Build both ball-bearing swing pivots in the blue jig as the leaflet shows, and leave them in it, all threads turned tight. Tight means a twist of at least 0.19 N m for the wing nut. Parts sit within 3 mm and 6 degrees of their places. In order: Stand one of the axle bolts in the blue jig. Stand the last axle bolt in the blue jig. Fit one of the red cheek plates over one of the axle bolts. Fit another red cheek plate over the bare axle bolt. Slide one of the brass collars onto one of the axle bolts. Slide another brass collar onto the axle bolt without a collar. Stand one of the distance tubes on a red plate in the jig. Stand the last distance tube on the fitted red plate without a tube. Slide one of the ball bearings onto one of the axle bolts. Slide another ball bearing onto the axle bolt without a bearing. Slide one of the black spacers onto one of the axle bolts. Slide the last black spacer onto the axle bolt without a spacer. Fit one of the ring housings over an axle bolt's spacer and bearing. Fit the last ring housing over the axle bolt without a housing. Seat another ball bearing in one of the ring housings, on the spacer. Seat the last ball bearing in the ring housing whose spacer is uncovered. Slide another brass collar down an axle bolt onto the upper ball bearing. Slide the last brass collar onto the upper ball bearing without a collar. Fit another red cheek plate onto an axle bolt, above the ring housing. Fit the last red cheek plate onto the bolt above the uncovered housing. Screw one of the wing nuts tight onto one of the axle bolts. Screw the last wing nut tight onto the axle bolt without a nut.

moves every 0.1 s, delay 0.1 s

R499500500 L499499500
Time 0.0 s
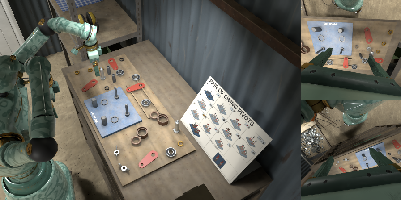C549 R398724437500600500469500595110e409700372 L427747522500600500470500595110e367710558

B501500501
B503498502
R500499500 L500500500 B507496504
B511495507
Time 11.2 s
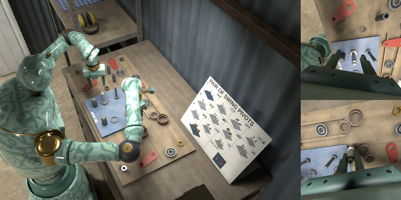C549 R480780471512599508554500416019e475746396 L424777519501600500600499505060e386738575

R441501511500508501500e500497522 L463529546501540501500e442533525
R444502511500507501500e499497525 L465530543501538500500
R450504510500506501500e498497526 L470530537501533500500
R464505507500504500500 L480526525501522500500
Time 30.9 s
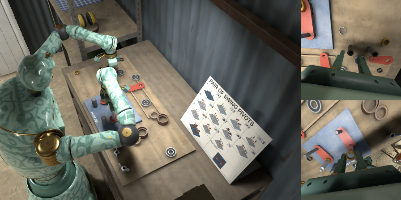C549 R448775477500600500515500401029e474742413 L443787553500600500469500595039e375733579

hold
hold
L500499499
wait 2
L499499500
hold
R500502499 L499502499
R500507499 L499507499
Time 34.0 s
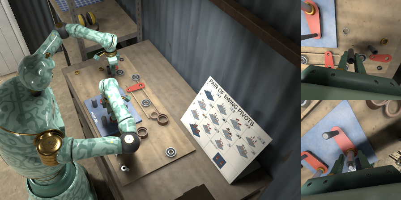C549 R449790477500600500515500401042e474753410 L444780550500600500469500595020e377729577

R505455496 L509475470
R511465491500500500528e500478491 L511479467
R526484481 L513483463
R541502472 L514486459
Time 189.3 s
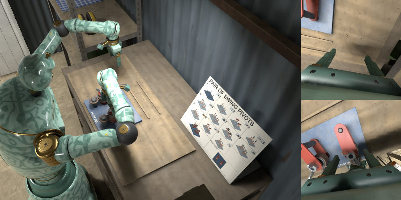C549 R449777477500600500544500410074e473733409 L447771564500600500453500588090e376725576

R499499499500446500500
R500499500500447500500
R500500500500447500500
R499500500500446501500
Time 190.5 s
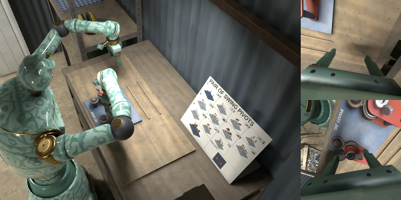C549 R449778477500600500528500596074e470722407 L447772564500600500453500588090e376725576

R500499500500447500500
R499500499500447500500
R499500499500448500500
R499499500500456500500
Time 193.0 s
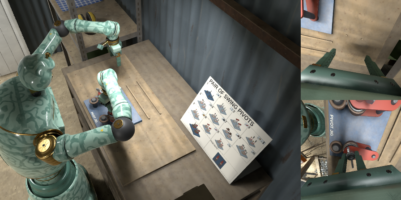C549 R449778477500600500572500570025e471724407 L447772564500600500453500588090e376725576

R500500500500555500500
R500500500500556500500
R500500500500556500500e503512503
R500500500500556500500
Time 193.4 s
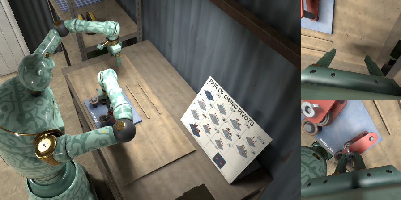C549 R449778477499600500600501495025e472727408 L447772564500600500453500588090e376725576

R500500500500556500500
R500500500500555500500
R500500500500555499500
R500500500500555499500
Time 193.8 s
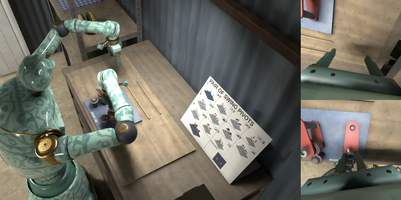C549 R449778477499600500564501423025e473732408 L447772564500600500453500588090e376725576

R500500499500556500500
R500500499500556500500
R500500500500555500500
R500500500500555500500
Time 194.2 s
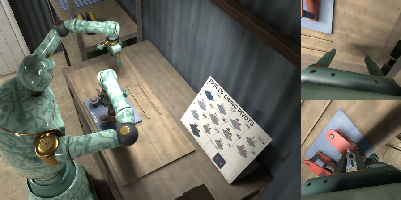C549 R449778477499600500486500401025e474736409 L447772564500600500453500588090e376725576

R500500499500555500500e501515505
R500500499500556500500
R500500500500556500500
R500500500500554500500
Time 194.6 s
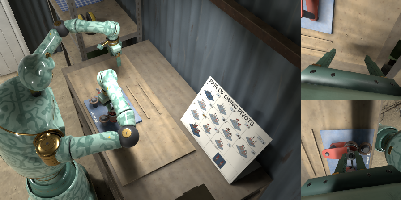C549 R449778477500600500418500443025e474742411 L447772564500600500453500588090e376725576

R500500499500546500500
R500500499500535500500
R500500499500519500500
R500500500500507500500
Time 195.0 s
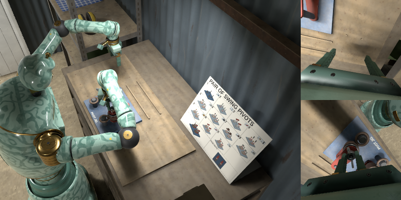C549 R449778477500600500400500508025e474747412 L447772564500600500453500588090e376725576

hold
hold
R500500499500499500540
R500500499500499500540
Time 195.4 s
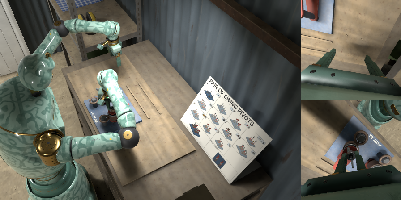C549 R449778477499600500401500514025e474747413 L447772564500600500453500588090e376725576

R499500499500500500540
R499499500500500500511
R499499500
hold
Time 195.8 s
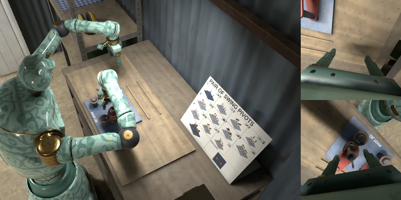C549 R449778477499600500401499514074e474747413 L447772564500600500453500588090e376725576

R500500499501498500500
R500500500501487500500
R499499500500474500500
R499499500500461499500
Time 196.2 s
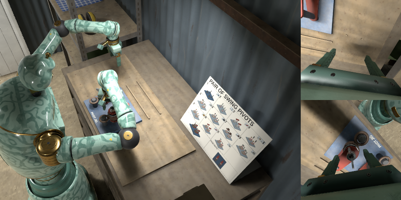C549 R449778477499600501400499506074e474747412 L447772564500600500453500588090e376725576

R499499500500452499500
R499500499500447500500
R500499499500447500500e500491495
R500499499500447500500
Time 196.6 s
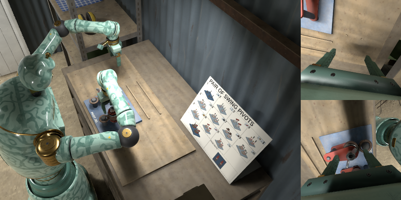C549 R448778477500600500418500442074e474741411 L447772564500600500453500588090e376725576

R499500500500446500500
R500499500500446500500
R500499500500447500500
R499499500500447500500
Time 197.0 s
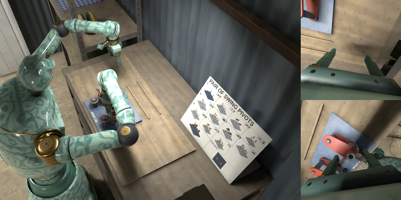C549 R449778477500600500484500401074e474737409 L447772564500600500453500588090e376725576

R499499499500447500500
R499500499500447500500
R500500500500447500500
R500499500500447500500
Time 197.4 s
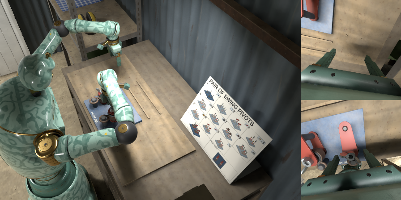C549 R449778477500600500560500420074e473731408 L447772564500600500453500588090e376725576

R500499500500447500500
R499499499500447500500e499495498
R499499499500446500500
R500499500500446501500
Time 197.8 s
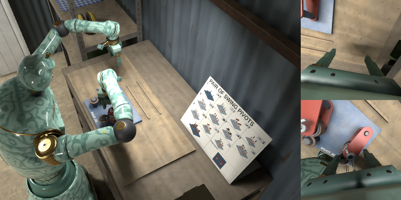C549 R449778477500600500599500486074e472728408 L447772564500600500453500588090e376725576

R500499500500447501500
R499500500500447500500
R499500500501447500500
R499499500500447500500
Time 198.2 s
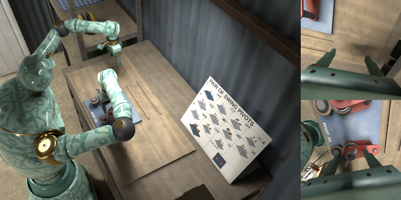C549 R449778477500600500579500561074e471725407 L447772564500600500453500588090e376725576

R500499499500446500500
R500499499500446500500
R500500499500447500500
R499499500500447500500
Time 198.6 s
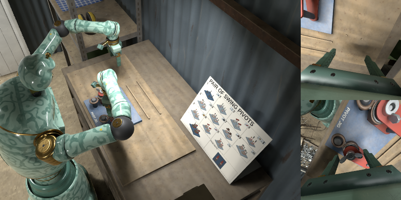C549 R449778477500600500511500599074e470722407 L447772564500600500453500588090e376725576

R499499500500448500500
R500500500500456500500
R500500500500466500500
R499499500500481500500
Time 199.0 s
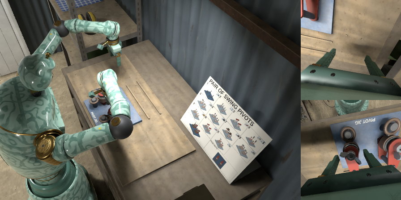C549 R449778477500600500441500581074e469720407 L447772564500600500453500588090e376725576

R499499499500494500460
R499499499500500500460
R500499500500500500460
R500500500500500500460
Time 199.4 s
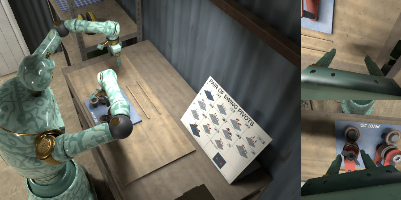C549 R449778477500600500428499570042e469719406 L447772564500600500453500588090e376725576

R500500500500500500467
hold
R500500499500503500500
R499500499500513500500
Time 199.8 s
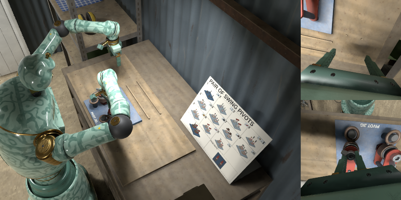C549 R449778477500600500428500569025e469719407 L447772564500600500453500588090e376725576

R499500499500526500500
R500500499500539500500
R500500499500549500500
R500500499500553500500
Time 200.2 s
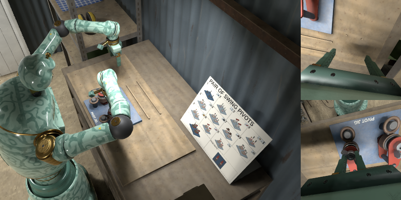C549 R449778477500600500457500590025e469720407 L447772564500600500453500588090e376725576

R499500500500554500500
R499500500500554500500e504508501
R500500500500553500500
R500500499500553500500
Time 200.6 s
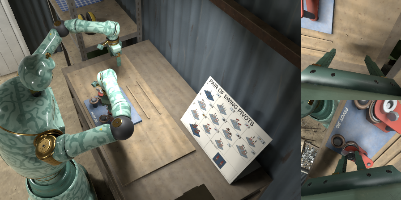C549 R449778477500600500535500594025e470722407 L447772564500600500453500588090e376726576

R500500500500554500500
R500500500500554500500
R500500500500553500500
R500500500500554500500
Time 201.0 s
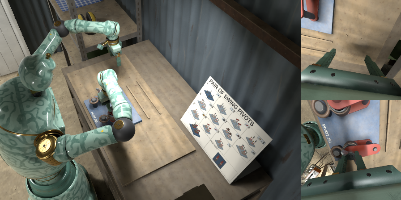C549 R449778477499600500591501541025e471725407 L447771564500600500453500588090e376726576

R500500500500554500500
R500500500500554500500e503512502
R500500500500553499500
R500500500500554499500
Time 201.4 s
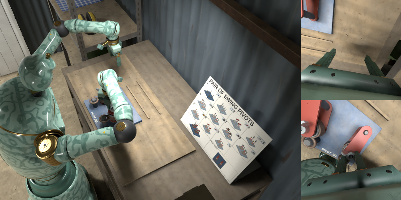C549 R449778477499600500593501463025e472729408 L447772564500600500453500588090e376726576

R500500500500554500500
R500500500500553500500
R500500500500553500500
R500500499500554500500
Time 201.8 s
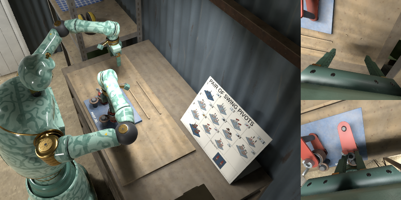C549 R448778477499600500539500408025e473733409 L447772564500600500453500588090e376725576

R500500499500554500500
R500500500500554500500
R500500500499553500500
R500500499499553500500e501514505
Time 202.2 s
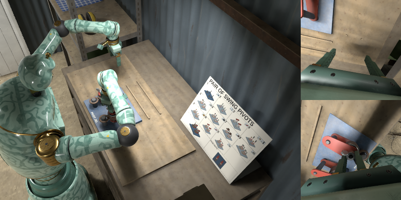C549 R449778477499600501460500408025e474738409 L447772564500600500453500588090e376725576

R500500499500554500500
R500500499500554500500
R500500499500552500500
R500500500500544500500
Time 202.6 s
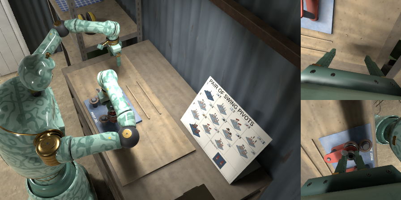C549 R449778477499600500407500464025e474744411 L447772564500600500453500588090e376725576

R500500500500534500500
R500500499500519500500
hold
hold
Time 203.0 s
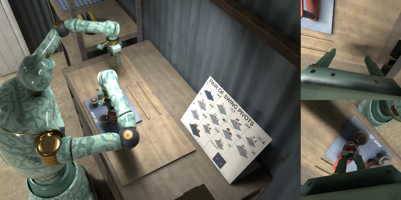C549 R449778477499600500401499514025e474747412 L447772564500600500453500588090e376725576

R500500500500500500540
R500500500500500500540
R499500499500499500538
hold
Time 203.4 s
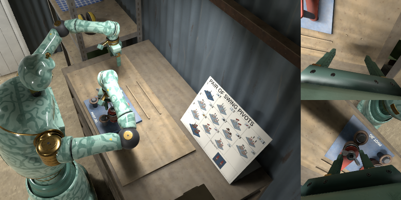C549 R449779477499600501401499515065e474747412 L447772564500600500453500588090e376725576

hold
hold
R500500500500498499500
R500500500500488499500
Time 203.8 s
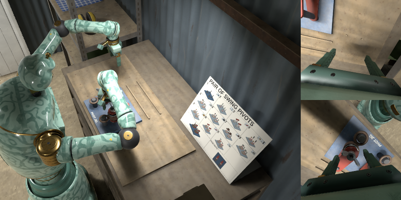C549 R449779477499600501401499514074e474747412 L447772564500600500453500588090e376725576

R499499500500475500500
R499499500500461500500
R500499499500452500500
R500500499500448500500
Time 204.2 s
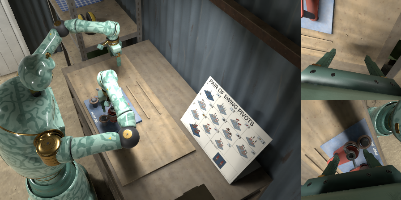C549 R449779477500600500405500470074e474744412 L447772564500600500453500588090e376725576

R500499500500448500500
R499499500500447500500e499490498
R499499500500447500500
R500500500500447500500
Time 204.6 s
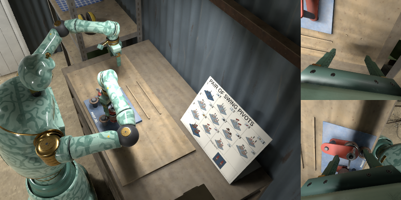C549 R449779477499600500454500411074e474739410 L447772564500600500453500588090e376725576

R500499499500448500500
R499499499500448500500
R499499500500447500500
R499500500501447500500
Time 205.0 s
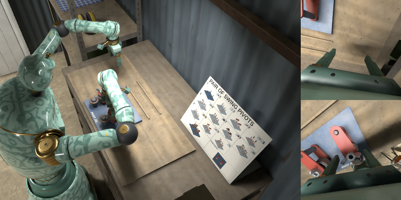C549 R449779477499600499530500405074e473734409 L447772564500600500453500588090e376725576

R500500500501448500500
R500499499500448500500
R500499499500447500500
R499499500500447500500
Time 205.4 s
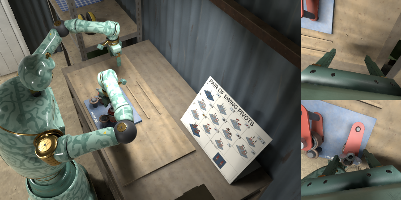C549 R449779477500600500589500454074e472729408 L447772564500600500453500588090e376725576

R499499500500447500500
R500499500500447500500e499496499
R500500499500448500500
R499500499500448500500
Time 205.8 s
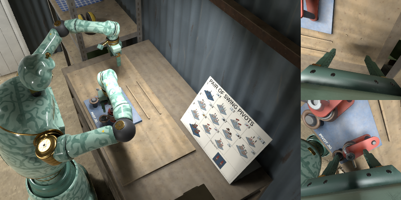C549 R449779477500600500595500531074e471726408 L447772564500600500453500588090e376725576

R499499500500449500500
R499499500500456500500
R500499500500467500500
R500499500500482500500
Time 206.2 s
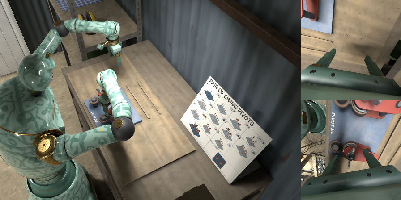C549 R449779477500600500554500584074e471724407 L447772564500600500453500588090e376725576

R499499500500494500460
R499500499500499500460
R500500499500500500460
R500500499500501500460
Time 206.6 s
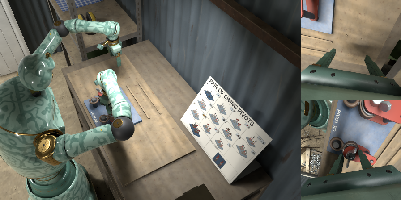C549 R449779477500600500544500590033e470723407 L447772564500600500453500588090e376725576

R499499500500501500466
hold
R499499500500502500500
R499499500500512500500
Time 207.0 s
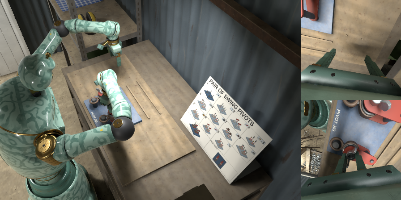C549 R449779477500600500545500589025e470723407 L447772564500600500453500588090e376725576

R499499500500525501500
R499499500500539501500
R499499500500548500500
R499499500500552500500
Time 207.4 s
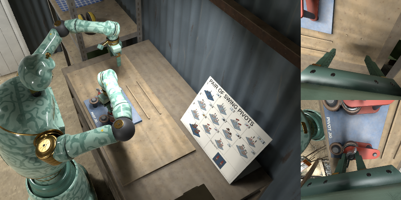C549 R449779477500600500579501562025e471724407 L447772564500600500453500588090e376725576

R500499500500553500500
R500499500500553500500
R500499500500552500500
R500500500500553499500
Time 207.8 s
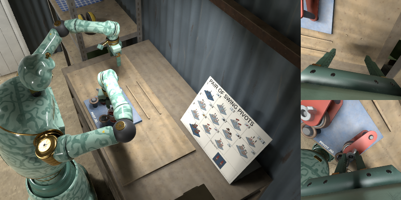C549 R449779477499600500599501488025e472727408 L447772564500600500453500588090e376725576

R500500500500553499500
R500500500500552499500e503512502
R500500500500553500500
R501500500500553500500
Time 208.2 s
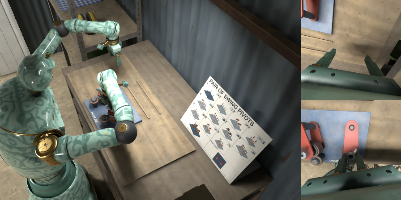C549 R448779477499600500562500422025e473731408 L447772564500600500453500588090e376725576

R501500500500553500500
R500500500500553499500
R500500500500553499500
R501500500500552500500
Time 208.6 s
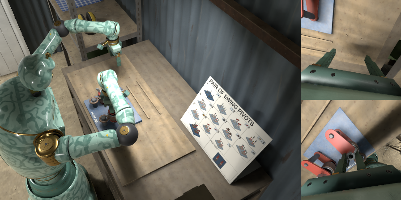C549 R448779477499600500488500401025e474736409 L447772564500600500453500588090e376725576

R501500499500553500500
R500500499500553499500
R500500499499553499500
R500500500499553500500
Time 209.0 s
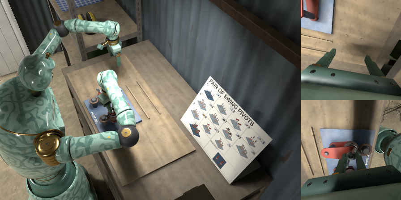C549 R448779477500600501421500439025e474740410 L447772564500600500453500588090e376725576

R500500499500551500500e500515505
R500499499500543500500
R500499499500533500500
R500499499500519500500
